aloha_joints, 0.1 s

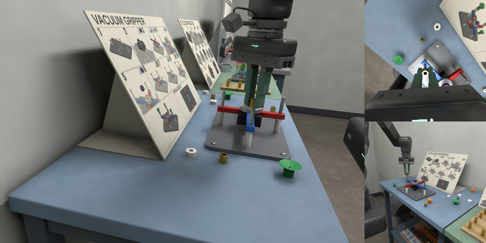R joints -34 29 101 0 50 -23, 436 179 116, 0 0 -100, 84 -55 0, 14. Torso joints 469. Camera 426 703 257, 27 -89 -36, -95 -31 5
[-0.601, 0.511, 1.755, 0.000, 0.876, -0.393, 0.13, 0.469]

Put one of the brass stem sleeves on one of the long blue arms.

[-0.601, 0.532, 1.767, 0.000, 0.843, -0.393, 0.08, 0.469]
